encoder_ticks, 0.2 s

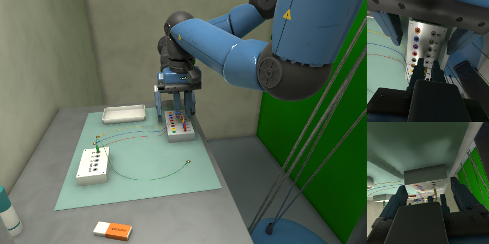R joints -15 30 41 40 -95 57, 451 35 35, -49 53 -69, -74 -68 0, 90. L joints -25 2 97 0 -99 -22, 411 59 56, 0 0 -100, -73 -68 0, 18. Torso joints 746. Base. Camera 54 569 374, 50 -72 -49, -82 -57 -1
1872,2385,2514,2503,970,2701,90,1760,2067,3155,2048,920,1801,18,746,0,0,2048

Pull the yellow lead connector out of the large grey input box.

1863,2376,2510,2509,992,2701,55,1765,2054,3147,2052,945,1790,18,746,0,0,2048
